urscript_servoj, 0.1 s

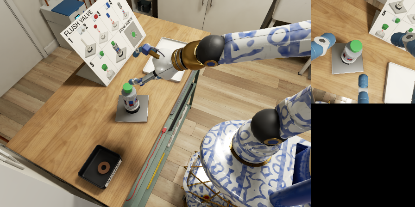R joints -17 -20 -10 133 -21 14 117, 495 31 280, 80 5 -59, 0 -100 -9, 90, tips 0 -53 146, 46 26 146, -46 27 147. Torso joints 484. Base. Camera 248 400 761, 26 -48 -84, -90 -44 -3
servoj([-0.2929, -0.3437, -0.1705, 2.3141, -0.3688, 0.2448, 2.0356])
rq_move(94)
set_thumb([0.000, -0.053, 0.146])
set_index([0.046, 0.026, 0.146])
set_middle([-0.046, 0.027, 0.147])
set_torso([0.484])
set_base([0.000, 0.000, 0.0000])

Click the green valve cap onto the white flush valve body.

servoj([-0.2663, -0.3638, -0.1456, 2.3393, -0.3820, 0.2191, 2.0538])
set_thumb([0.000, -0.053, 0.147])
set_index([0.046, 0.027, 0.146])
set_base([0.000, 0.000, -0.0002])
